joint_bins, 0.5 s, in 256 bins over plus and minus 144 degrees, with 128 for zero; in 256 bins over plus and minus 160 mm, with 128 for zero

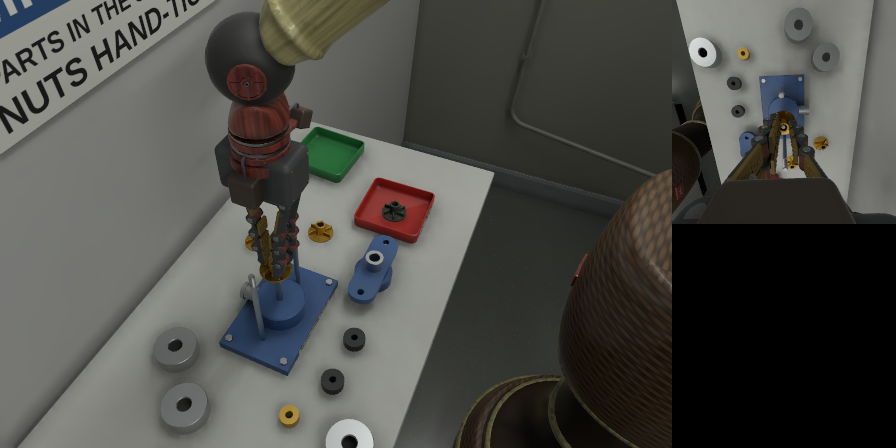R joints -36 22 29 78 0 50 -64, 545 380 144, 1 1 -100, 98 18 1, 15. Torso joints 261. Camera 229 692 670, 39 -56 -73, -82 -57 0

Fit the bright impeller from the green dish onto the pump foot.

128 131 130 127 128 124 128 22 128
